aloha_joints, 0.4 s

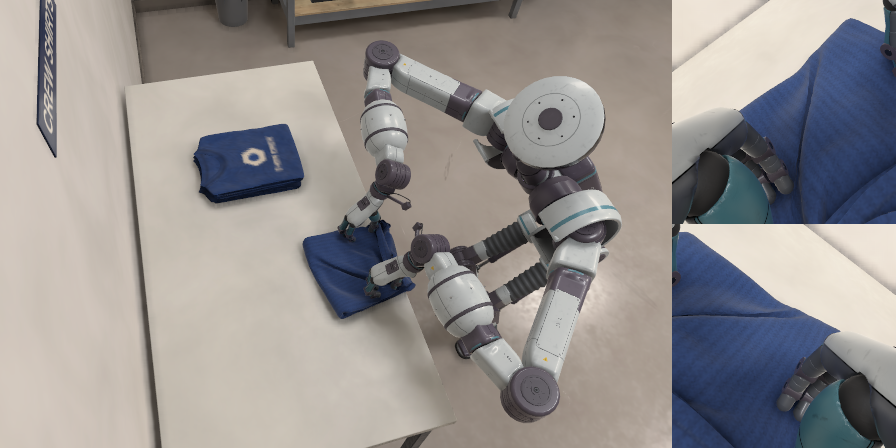R joints 132 52 -102 134 -122 76 -99, 599 -110 32, -12 -1 -99, 99 11 -12, 50, tips 21 24 153, 30 94 154, 6 94 154. L joints 114 52 -83 136 54 -88 80, 592 102 30, -11 -1 -99, -99 5 11, 35, tips 21 -30 153, 30 -85 155, 6 -85 154. Torso joints 291. Base. Camera 1048 805 1509, -21 -54 -82, -96 28 6
[1.996, 0.900, -1.448, 2.366, 0.937, -1.530, 1.398, 0.29, 0.021, -0.030, 0.153, 0.030, -0.085, 0.155, 0.006, -0.085, 0.154, 2.304, 0.915, -1.778, 2.342, -2.124, 1.322, -1.723, 0.42, 0.021, 0.024, 0.153, 0.030, 0.094, 0.154, 0.006, 0.094, 0.154, 0.291, 0.000, 0.000, 0.000]

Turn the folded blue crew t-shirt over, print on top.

[1.991, 0.901, -1.452, 2.383, 0.924, -1.543, 1.410, 0.51, 0.021, -0.016, 0.153, 0.030, -0.100, 0.154, 0.007, -0.099, 0.155, 2.299, 0.922, -1.780, 2.356, -2.138, 1.325, -1.714, 0.59, 0.021, 0.015, 0.153, 0.030, 0.108, 0.153, 0.006, 0.106, 0.154, 0.290, 0.000, 0.000, 0.000]
